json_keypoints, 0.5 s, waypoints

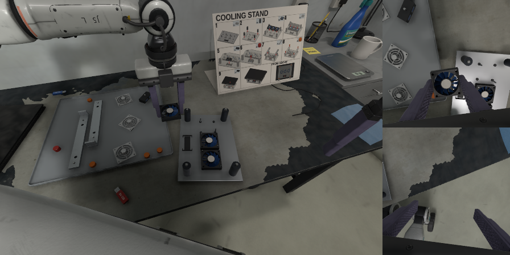R 392 -295 167, 0 0 -100, 0 -100 0, 128. L 469 172 107, 0 1 -100, 46 -89 -1, 59. Base. Head 15 52. Camera 143 19 469, 60 16 -78, 25 -97 0
{"right": {"points": [392.0, -294.8, 287.5, 392.1, -221.0, 167.4, 392.1, -369.0, 167.6]}, "left": {"points": [469.2, 171.7, 227.0, 487.4, 137.5, 106.8, 451.0, 207.4, 107.2]}, "base": [0.0, 0.0, 0.000], "head": [0.253, 0.901]}

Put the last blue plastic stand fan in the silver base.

{"right": {"points": [392.0, -295.0, 287.6, 392.0, -220.9, 167.6, 392.0, -368.9, 167.6]}, "left": {"points": [502.4, 61.6, 217.0, 512.5, 29.1, 96.9, 493.5, 95.3, 97.1]}, "base": [-0.2, 0.0, 0.000], "head": [0.252, 0.900]}
